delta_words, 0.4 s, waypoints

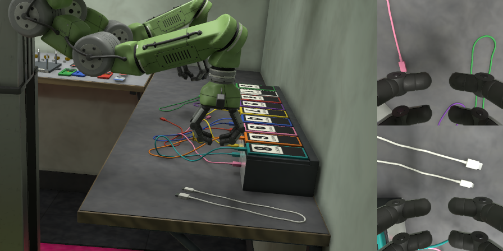R 95 397 1083, 0 100 -4, -100 0 4, 15, tips 18 -16 130, 18 16 131, -18 16 130, -18 -16 131. L 43 395 1717, -2 100 1, -81 -2 59, 16, tips 19 15 130, 18 -16 130, -18 -16 130, -18 16 130. Base. Camera 523, 3 31 95, 100 -8 0

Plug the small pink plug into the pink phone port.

R left 6 near 22 tipaway 1 ccw 29 open 1t500499500i500500500m500501500r500500500 L right 52 down 18 near 54 tipnear 1 ccw 9 tipright 1 open 1t500501500i500500500m500499500r500501500 B500500500
